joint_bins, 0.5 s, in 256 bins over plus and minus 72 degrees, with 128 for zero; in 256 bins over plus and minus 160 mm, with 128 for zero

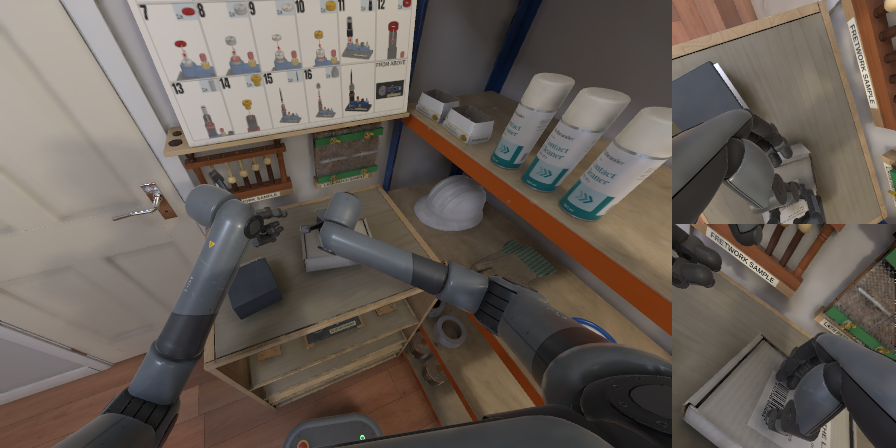R joints 37 30 -53 98 20 -72 55, 602 -38 91, -3 2 -100, 99 14 -2, 35, tips 16 20 123, 26 71 125, 6 71 124, -13 40 67. L joints 18 16 -20 117 25 -94 154, 589 88 190, 56 -72 -41, 3 -47 88, 30, tips 16 -24 123, 26 -70 125, 6 -70 125, -13 -40 67. Torso joints 779. Base. Head -7 47. Camera 129 -10 654, 68 -8 -73, -12 -99 0

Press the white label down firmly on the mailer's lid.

128 126 128 126 125 126 132 63 128 134 127 128 125 127 128 126 127 128 129 126 128 128 128 128 128 128 128 79 128 128 128 128 128 128 128 128 128 128 128 128 128 128 128 128 128 128
